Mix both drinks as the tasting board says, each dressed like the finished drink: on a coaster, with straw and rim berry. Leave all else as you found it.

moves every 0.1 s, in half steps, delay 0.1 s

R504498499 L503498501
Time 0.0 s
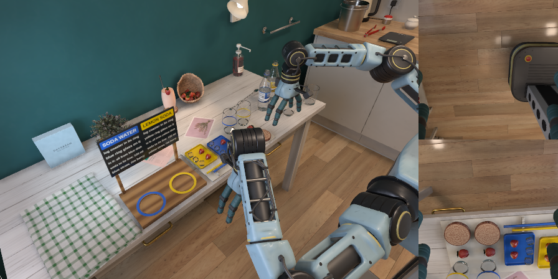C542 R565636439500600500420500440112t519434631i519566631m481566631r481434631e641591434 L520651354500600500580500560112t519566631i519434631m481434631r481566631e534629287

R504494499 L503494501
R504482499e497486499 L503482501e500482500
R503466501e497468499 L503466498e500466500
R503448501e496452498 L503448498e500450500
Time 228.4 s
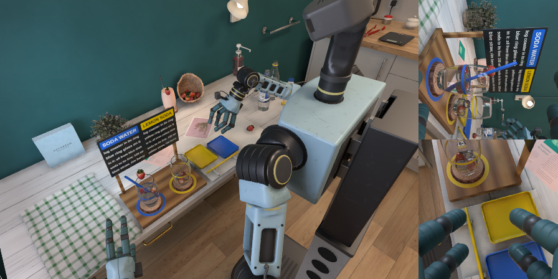C542 R504656449446580474456500590037t518473631i519526631m481527631r481473631e600645481 L434666338472507596503400508112t519566631i519434631m481434631r481566631e524658302

L477498477 B498486499
L480496477 B499487500
L479498480 B499487500
L480500482 B499488500
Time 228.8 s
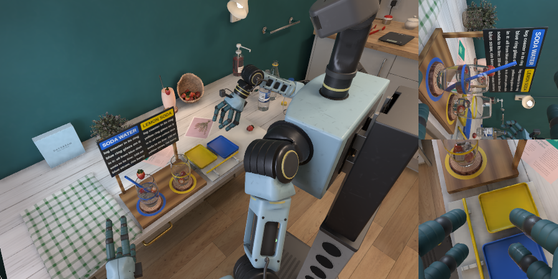C542 R509656452446580474456500590037t518473631i519526631m481527631r481473631e605645485 L434665338473507596503400508112t519566631i519434631m481434631r481566631e523657305

L482500484 B499489500
L484498484 B499490500
L485498486 B499491500
L487498487 B499492500
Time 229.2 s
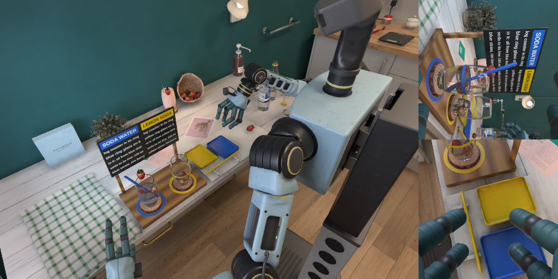C542 R513656456446580474456500590037t518473631i519526631m481527631r481473631e609645488 L434666338473507596503400508112t519566631i519434631m481434631r481566631e522655307

L489498488 B499493500
L490498490 B499494500
L492498491 B500495499
L494498492 B500495500
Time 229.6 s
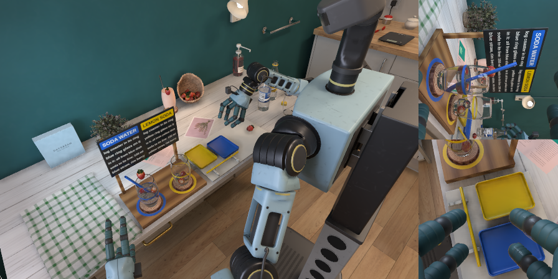C542 R515656457446580474456500590037t518473631i519526631m481527631r481473631e611645490 L434666338472507596503400508112t519566631i519434631m481434631r481566631e521654309

L497498495
L498498497 B499498500
hold
hold
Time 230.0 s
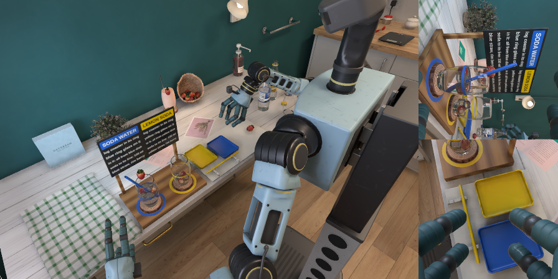C542 R516656458446580474457500590037t518473631i519526631m481527631r481473631e612645491 L433666338472507596503400508112t519566631i519434631m481434631r481566631e521653309

hold
hold
R514484510501506502500t500493500i500507500m500506500r500494500
R528464517504512502500t500481500i500519500m500518500r500482500
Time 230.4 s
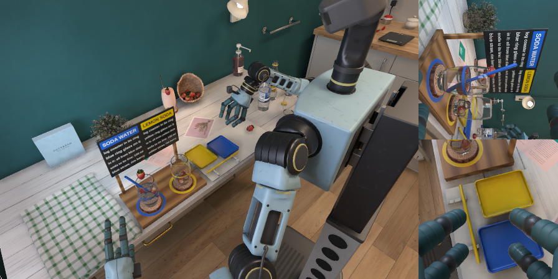C542 R516656458446580474457500590037t518473631i519527631m481527631r481473631e612645491 L433666337472507596503400508112t519566631i519434631m481434631r481566631e520653309

R547438531508522504500t500471500i500530500m500529500r500471500
R562418542509528506500t500468500i500533500m500533500r500467500
R577408557509536506500
R588404569512540507500r500486499e560458527
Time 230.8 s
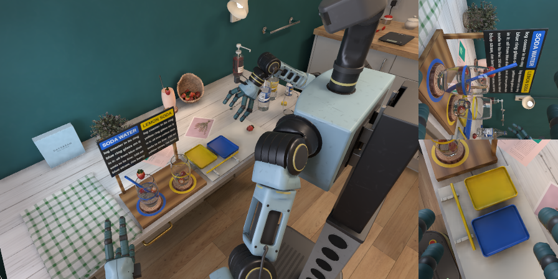C542 R523645464441579485469495595101t518440632i519557632m481557632r481443632e616642494 L433666337472507596503400508112t519566631i519434631m481434631r481566631e521653309

R588414587512540507500i500505499e573456523
R585428604513540508500e587456514
R578450621511540512500e611458500
R573470632508538516500e625466481
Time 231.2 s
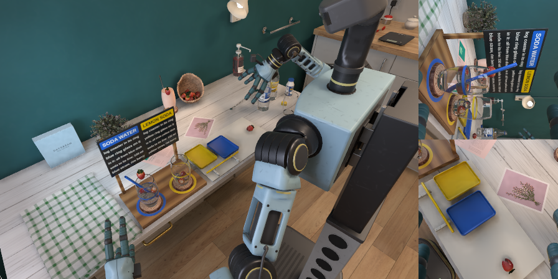C542 R538631480436576504493488599112t518434631i519566631m481566631r481434631e629635498 L433666337473507596503400508112t519566631i519434631m481434631r481566631e520653309

R572488635507536522500e637484456
R575502633508534526500e619524429
R589514624509532528500e593570398
R605524615509530528500e564600374
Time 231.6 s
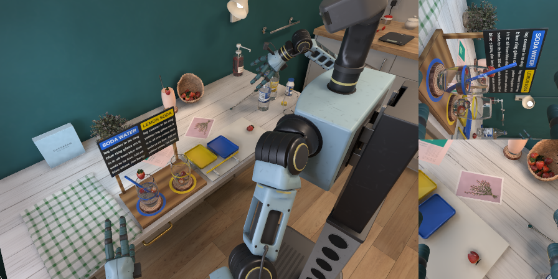C542 R549628502429567521515485598112t518434631i519566631m481566631r481434631e651632492 L433666337473507596503400508112t519566631i519434631m481434631r481566631e520653309

R622536601508530526500e547606352
R633546586507530524500e532596341
R643552565506532523500e520580330
R648556547507532524500e506564320
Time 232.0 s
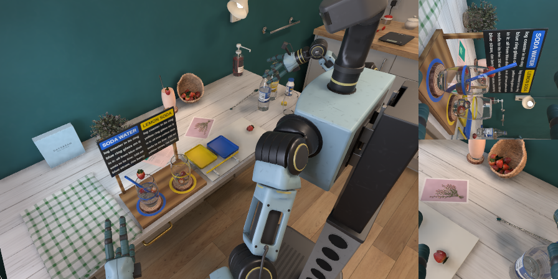C542 R572635521423552537535486593112t518434631i519566631m481566631r481434631e661653461 L433666338472507596503400508112t519566631i519434631m481434631r481566631e520653309

R648564525507536529500e487550306
R644572513509538530500e467536305
R637574521508540533500e451524335
R627574537507540532500e445518387
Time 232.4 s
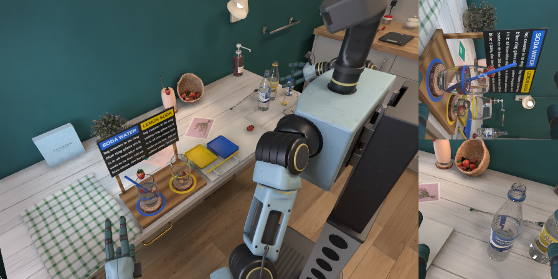C542 R594644524424538552552489585112t518434631i519566631m481566631r481434631e659659437 L434665337472507596503400508112t519566631i519434631m481434631r481566631e520653309

R615568555506536530500e449518443
R600560562505530525500
R580546557503524519500
R558532543503518515500
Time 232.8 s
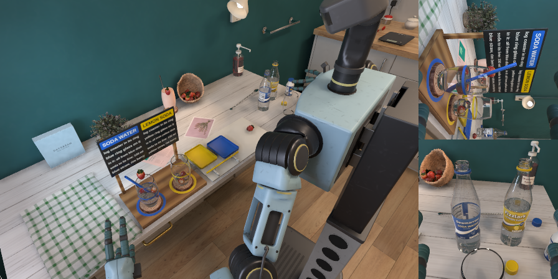C542 R613654533430523567569497573112t518434631i519566631m481566631r481434631e650662423 L433666337472507596503400508112t519566631i519434631m481434631r481566631e520653309

R534520525
hold
hold
hold
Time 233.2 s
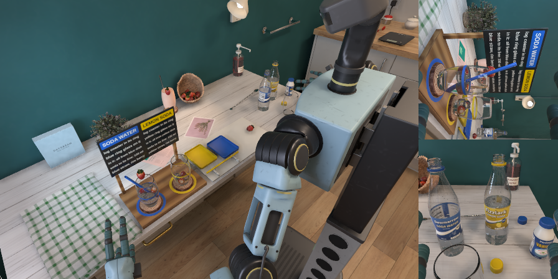C542 R618657537433519572573500569112t518434631i519566631m481566631r481434631e648664424 L433666337472507596503400508112t519566631i519434631m481434631r481566631e520653309

hold
hold
hold
R501502502
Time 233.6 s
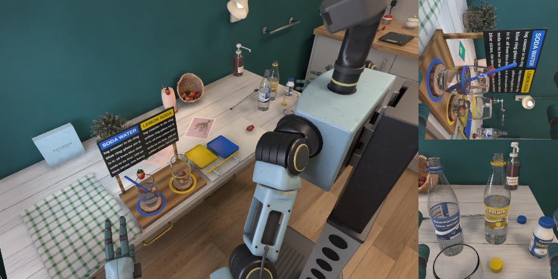C542 R618657538433519572573500568112t518434631i519566631m481566631r481434631e648664424 L433666337472507596503400508112t519566631i519434631m481434631r481566631e520653309

hold
hold
R501500502
hold
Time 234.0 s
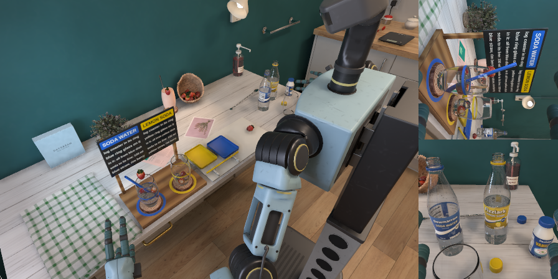C542 R618657538433519572573500568112t518434631i519566631m481566631r481434631e648664424 L433666337472507596503400508112t519566631i519434631m481434631r481566631e520653309

hold
R500494524497500499500t500512500i500488500m500488500r500512500
R498490550495498496500i500487500
R493482589493494493500t500511500i500488500m500489500r500511500
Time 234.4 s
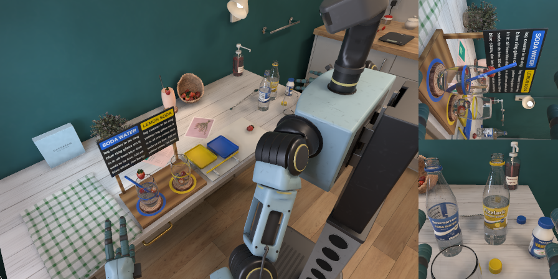C542 R618657539433520572573500568104t518441632i519560631m481560632r481439632e648664425 L433666337472507596503400508112t519566631i519434631m481434631r481566631e520653309

R488484614490492490500t500501500i500497500m500498500r500502500
R466514617485490486500t500506501i500491501m500491501r500509501
R444550603484490484500t500502500i500498500m500498500r500502500
R427580574487490485500t500506500i500491501m500491501r500509501e481492586
